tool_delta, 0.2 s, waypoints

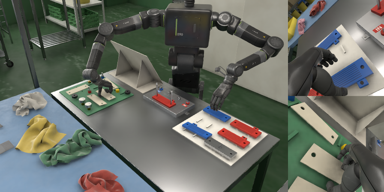R -276 952 1574, 0 100 0, 75 0 66, 41, tips 15 8 117, 15 85 117, 6 43 74, -10 40 66, -22 39 60. L 410 885 1329, 0 100 0, 75 0 66, 71, tips 15 -4 125, 21 -90 126, 4 -90 125, -13 -90 122, -27 -88 109. Base. Camera 968, -1 52 85, 100 2 0

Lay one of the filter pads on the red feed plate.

R501500500500500500498t500502500i501498500m500500500r500500500l500500500 L500500500500500500501t500500500i500500500m500500501r500500500l499496499 B500500500
